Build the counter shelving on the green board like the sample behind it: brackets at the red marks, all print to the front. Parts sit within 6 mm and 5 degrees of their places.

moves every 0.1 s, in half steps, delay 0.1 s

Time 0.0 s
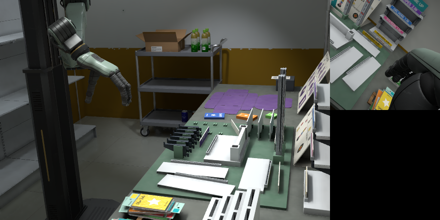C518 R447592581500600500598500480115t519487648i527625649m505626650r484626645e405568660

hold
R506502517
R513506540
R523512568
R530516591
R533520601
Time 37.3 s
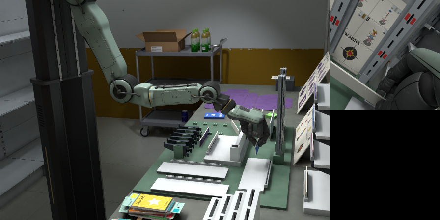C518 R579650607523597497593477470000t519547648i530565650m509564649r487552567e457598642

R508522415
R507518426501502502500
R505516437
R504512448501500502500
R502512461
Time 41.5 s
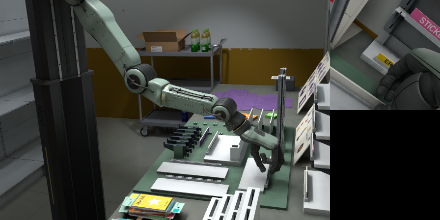C518 R582659582511599498595489471014t519540648i531572650m509572650r487549580e471587628

R497466505t500498500i500502500m500503500
R492470509501500504500t500494500i500506500m500506500
R488476515499500504500t500491500i500509500m500509500
R489480516499500504500t500489500i500511500m500510500
R487486519502500506500t500489500i500511500m500511500
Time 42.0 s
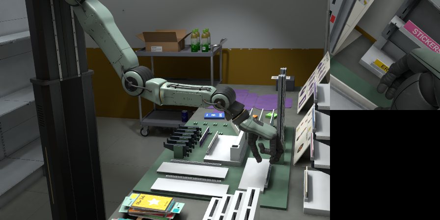C518 R579651585508600498595492471032t519531648i531582650m509582650r487549580e468589630

R487488519502500506500t500489500i500511500m500511500
R487490517500500506500t501489500i500511500m500511500
R488492515500500506500t501489500i500511500m500511500
R490494514t500489500i500511500m500511500
R491494511501502504500t500489500i500510500m500511500
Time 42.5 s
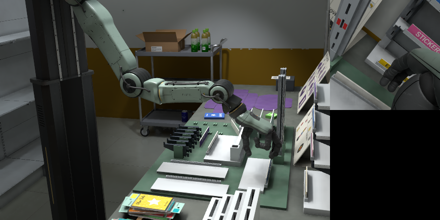C518 R576649590504600499595496470067t520514648i531600650m509599650r487549580e466591633

R492494509t500488500i500510500m500511500
R496494508501500502500t500488500i500511500m500511500
R496498508t500489500i500511500m500510500
R496498506501500502500t500492500i500508500m500508500
R497498503
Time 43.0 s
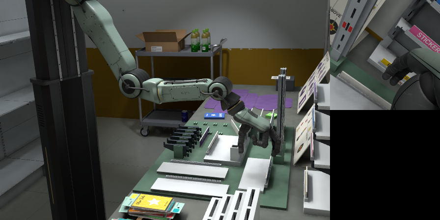C518 R574648592501600500595499470101t519496648i531616650m509616650r487549580e465592634

hold
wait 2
R500504500
R500518500e502516499
R500532500e502534499
R500538500e500542500
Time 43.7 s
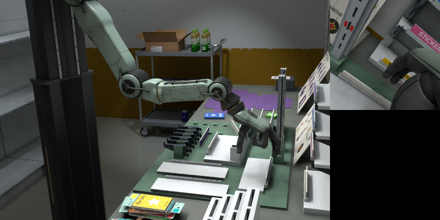C518 R574652592501600500595499470104t519495648i531618650m509618650r487549580e465596634

R500532500e502534499
R500518500e502518499
hold
hold
hold
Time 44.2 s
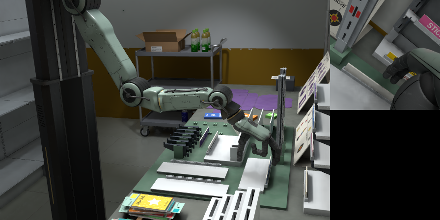C518 R574656592501600500595499470104t519495648i531618650m509618650r487549580e465600634

hold
R498524501501500502500
R499546503
R501550502
R502542499
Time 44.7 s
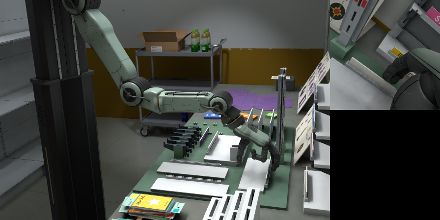C518 R574664593500600500595500470104t519495648i531618650m509618650r487549580e466600634

R500532500
R500520500
R500510500
Rm499500500
hold
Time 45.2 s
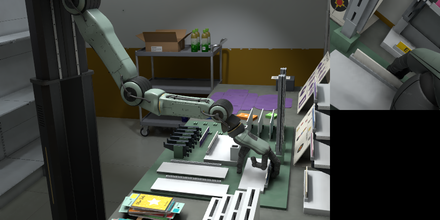C518 R574669593501600500595499470104t519495649i531618650m508617650r487549580e467600634

Rt500503500i500498500m499498500
Rt500506500i500494500m500495500
Rt500509500i500491500m500492500
Rt500505500i500495500m500489500
Rt500501500i500499500m500495500
Rt500507501i500496501m500500501r500500499
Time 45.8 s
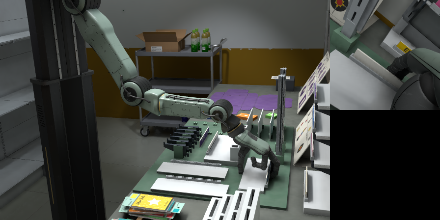C518 R574669592501600500595499470092t520500648i531611650m508612650r487549580e466600634

Rt500515501i499493501m500498500r500500496
Rt501519501i499491501m500495500
Ri499490501m500494500r500500496
Rt501517500i500489500m500493500r500500497
Rr500500497
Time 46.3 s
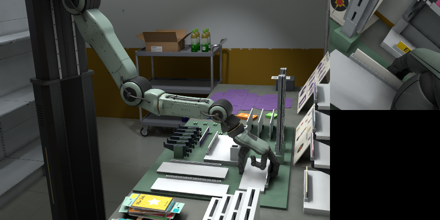C518 R574669592501600500595499470089t519503649i531611650m508612650r487549574e466600634

Rr500501497
hold
R500498500i499489501r500501497
R500476500
R500448500r500501497
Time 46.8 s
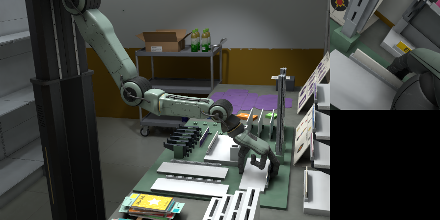C518 R574667593500600500595500470089t519503649i531611650m509612650r487550570e466600634

R502426499
R499418503
R498428513t502517500r500501499
R495448529500496500500
R489472556500484500500
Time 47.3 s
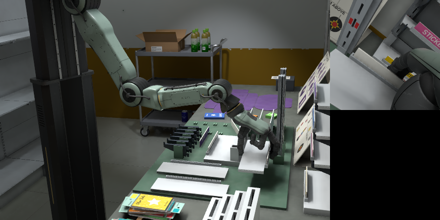C518 R573648596501600500596499471089t520503649i531611650m509612650r487551568e465601635

R486488578500472500500
R483494590501460502500
R484494592501450502500
R484496592502446499500
R483496590502446499500
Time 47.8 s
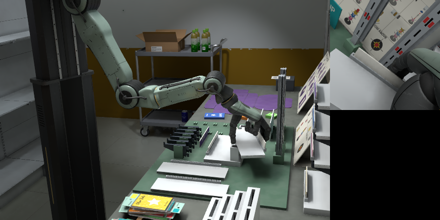C518 R569646620501600499600499510089t520503649i531611650m509612650r487552567e460605641

R483494590503446501500
R482496592503448501500
R484496592502448499500
R483496590501446502500
R483494590501446502500
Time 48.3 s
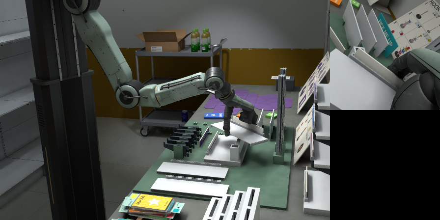C518 R564645645500600499582500557089t520503649i531611650m509612650r487552567e461605645

R484494592503448501500
R484494592503448501500
R484494592502446499500
R484494592502446499500
R484494592503448501500
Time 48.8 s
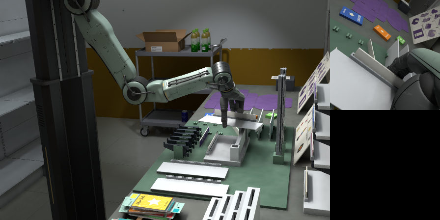C518 R560644670501600499544500590089t520503649i531611650m509612650r487552567e467602651

R484494592503448501500
R484494592503446501500
R484494592503446501500
R484494592500448500500
R482494592500448500500
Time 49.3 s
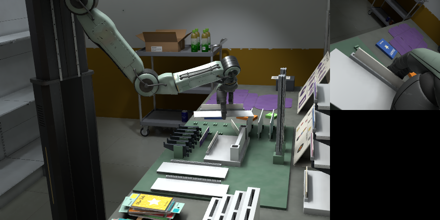C518 R555643696500600500494500600089t520503649i531611650m509612650r487552567e477596660

R482494590502448499500
R480496585503448501500
R476502580501450502500
R470510569500450500500
R460520557502448499500
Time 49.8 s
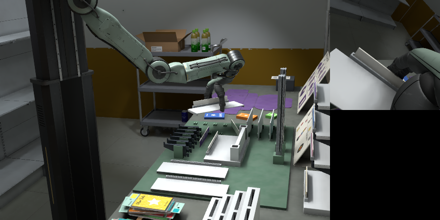C518 R549643719500600500446500584089t520503649i531611650m509612650r487552567e487586674

R451530544502448499500
R446538533500450500500
R440544522501452502500
R439546514501454502500
R446544507500460500500t500517501
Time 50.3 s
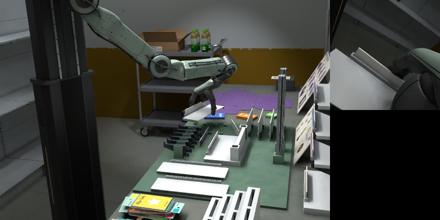C518 R534654728499600500413499549089t520503649i531611650m509612650r487552567e485585684

R454538507500466500500
R466534505500476500500
R480534502500486500500
R490528501500492500500
R498516501
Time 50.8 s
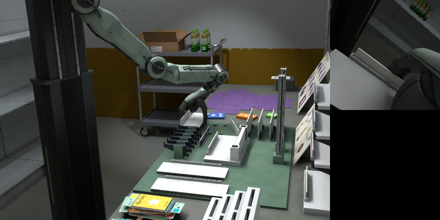C518 R525664729500600500405500530089t519503649i531611650m509612650r487552567e482586688

R500506500
hold
hold
R499508498502502499500
R501516497503504501500
R501514497
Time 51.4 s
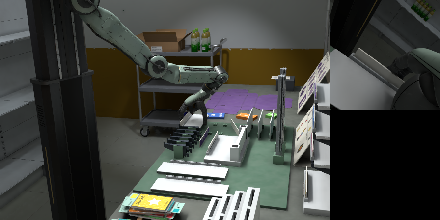C518 R525667729500600501405500531089t519503649i531611650m509612650r487552567e483586688

R502508499
hold
hold
R499502498t501513500i499492501m500495500
Rt500504500i500497500m500498500
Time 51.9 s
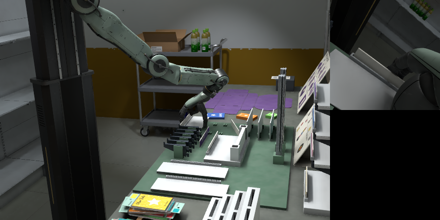C518 R526669729499600501405499531089t519503649i531611650m509612650r487552567e483585688

Rt500499500i500501500m500501500
hold
Ri500501500m500501500
Rt500500501i500501500m500501500
Rt500498500i500503500m500503500
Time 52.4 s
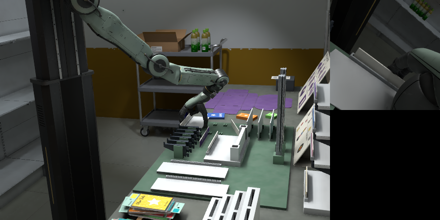C518 R526669728499600501405499531094t519500649i531613650m509613650r487552567e483585688

Rt500494500i500505500m500505500r500499503
Rm500504500r500499506
Rr500499506
R500494500r500499507
R500474500r500499506
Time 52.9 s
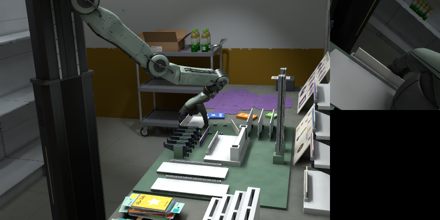C518 R526668729499600501405499531104t519494649i531618650m509618650r487550575e483585688

R498454501500502500500r500498505
R498446501500514500500
R496448501500526500500
R496458499500538500500
R496466499500548500500
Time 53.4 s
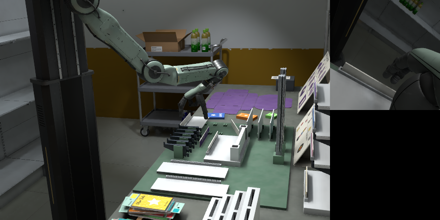C518 R525655729500600501412500548104t519494649i531618650m509618650r487548580e476593683

R496470495500552500500
R498474488501550502500
R504480473501548502500
R512484454500546500500
R520488432502546499500
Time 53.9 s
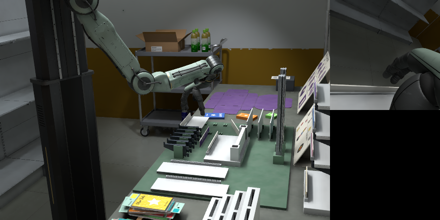C518 R526649723501600501444500583104t519494649i531618650m509618650r487548580e466601672

R525492416500550500500
R527492409500552500500
R527490411500550500500
R527490411500550500500
R527492411498550501500
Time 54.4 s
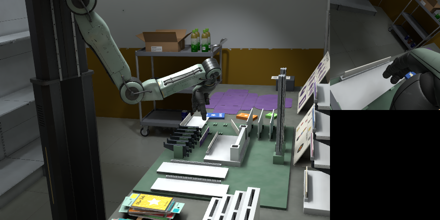C518 R533646698501600502490498600104t519494649i531618650m509618650r487548580e457607660

R525492411498552501500
R525490411498552501500
R527490411498550501500
R527492411498550501500
R528492413497550499500
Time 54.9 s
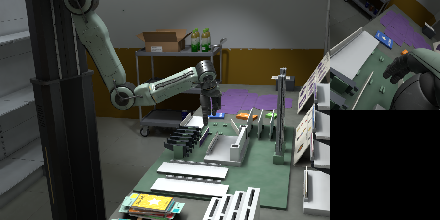C518 R540643673500600501540499592104t519494649i531618650m509618650r487548580e451609652

R528490413497550499500
R527488411500552500500
R527490409500552500500
R527490409497550499500
R527488411496550501500
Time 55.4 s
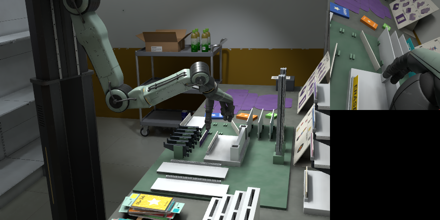C518 R548640648501600501579498562104t519494649i531618650m509618650r487548580e448610648

R527486411498552501500
R529484408497552499500
R528484406498550501500
R526482407498550501500
R526482407498552501500
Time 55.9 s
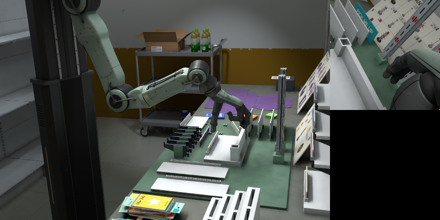C518 R555635619500600501599500511104t519494649i531618650m509618650r487548580e451608643

R526480407496552501500
R525480411496548501500
R524480418497544499500
R520482428497538499500
R517484437498534501500
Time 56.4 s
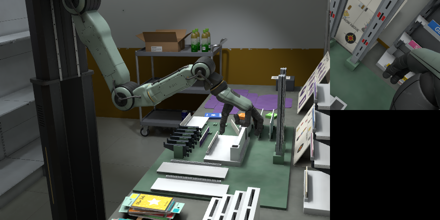C518 R561630598500600501596500472104t519494649i531618650m509618650r487548580e458604637

R515486449498528501500
R512488460498520501500
R508492474498514501500
R505496484498510501500
R504498492
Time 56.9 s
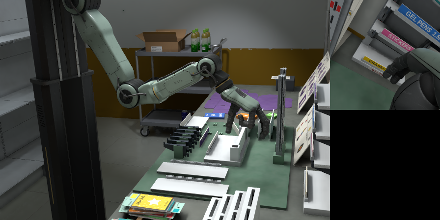C518 R563628588500600501589501454104t519494649i531618650m509618650r487548580e463602634

R501498497
hold
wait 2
B500500496
B500500490
B500500483
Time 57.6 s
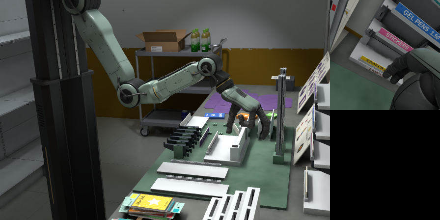C518 R563628586500600500588500453104t519494649i531618650m509618650r487548580e463601633

B500500476
B500500469
B500500463
R499500498 B500500458
B500500452
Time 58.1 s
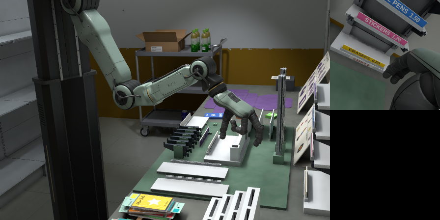C518 R552628569500600500583500444104t519494649i531618650m509618650r487548580e457601626

R497498499 B500500447
B500500444
B500500441
R500500500 B500500438
B500500435
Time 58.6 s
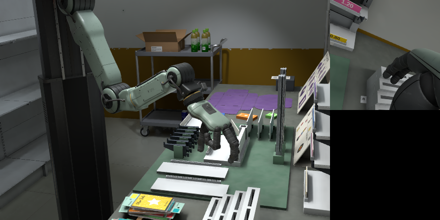C518 R527628539500600500569500427104t519494649i531618650m509618650r487548580e446601615

B500500433
B500500433
B500500434
B500500435
R500500500 B500500436
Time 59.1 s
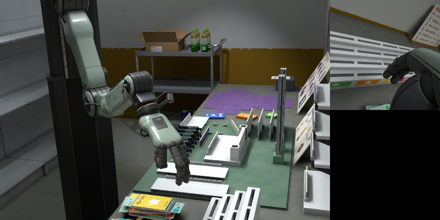C518 R489628512500600500548500412104t519494649i531618650m509618650r487548580e430601606

B500500439
B500500442
B500500445
B500500449
B500500455
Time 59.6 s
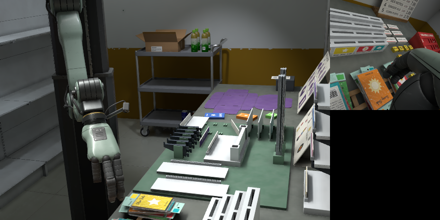C518 R451628496500600500526500404104t519494649i531618650m509618650r487548580e415601601

B500500460
R503500501 B500500466
B500500472
B500500479
B500500485
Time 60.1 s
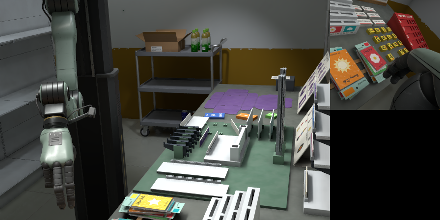C518 R427628492500600500513500401104t519494649i531618650m509618650r487548580e407601600

R503500501 B500500492
B498500498
B493500501
B486500501
B479500501
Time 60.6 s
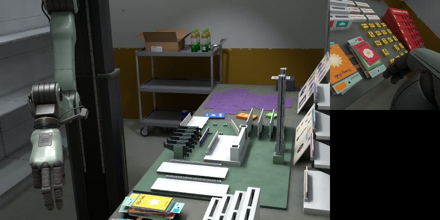C518 R424628493500600501511501401104t519494649i531618650m509618650r487548580e407601603

R501496504 B472500500
B465500500
B459500500
B453500500
B449500500
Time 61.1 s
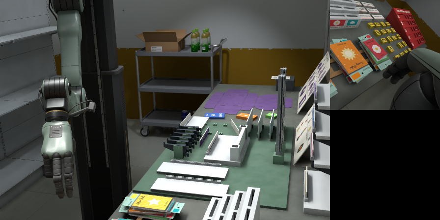C518 R427628512500600501511501401104t519494649i531618650m509618650r487548580e410601624

B445500501
B442500501
B440500500
B439500500
B438500500
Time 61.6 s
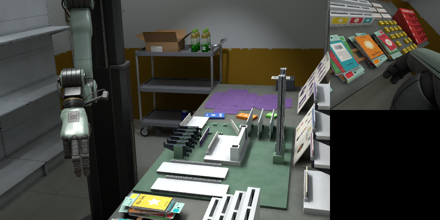C518 R433628543500600500511500401104t519494649i531618650m509618650r487548580e416601656

B438500500
B440500500
B442500501
B445500501
B449500500
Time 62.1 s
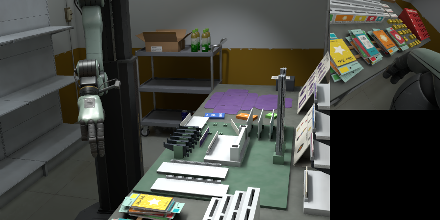C518 R439628577500600500511500401104t519494649i531618650m509618650r487548580e421601688

B454500500
B459500500
B465500500
B472500500
B479500500
